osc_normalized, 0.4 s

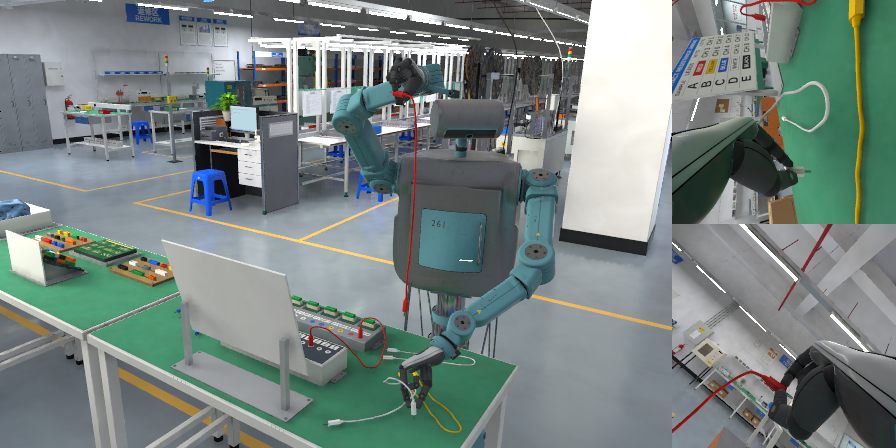R 570 -100 772, 79 -21 -58, 56 -15 82, 1, tips 18 35 106, 19 56 108, 6 45 62. L 637 -8 58, 67 10 -73, -22 97 -7, 0, tips 13 -36 124, 16 -56 126, 7 -45 63. Base. Camera 1744 173 832, -91 -31 -28, -33 95 1

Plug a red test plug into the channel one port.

[0.000, 0.000, 0.000, 0.000, 0.000, 0.000, 1.00, 0.000, 0.000, 0.000, 0.000, 0.000, 0.000, 0.000, 0.000, 0.000, 0.150, -0.055, -0.066, 0.000, 0.003, -0.002, 1.00, 0.000, 0.000, 0.000, 0.000, 0.000, 0.000, 0.000, 0.000, 0.000, 0.000, 0.000, 0.000]
